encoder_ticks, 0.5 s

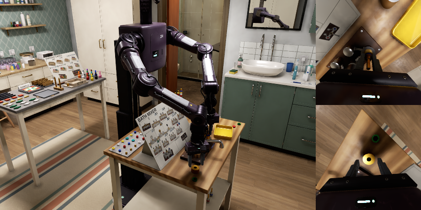R joints 58 35 -86 55 -63 -13 -28, 529 -285 51, 0 0 -100, -72 -70 0, 55. L joints 76 -4 -120 57 -58 3 107, 492 -25 89, 0 0 -100, 75 66 0, 21. Torso joints 922. Base. Camera 888 -1249 814, -48 79 -40, 86 52 -1
2706,2446,1072,2679,1336,1901,1730,55,2918,1999,681,2699,1387,2085,3269,21,922,0,0,2048

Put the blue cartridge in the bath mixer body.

2687,2411,1063,2608,1369,1918,1702,55,2916,1996,680,2692,1387,2087,3267,34,922,0,0,2048
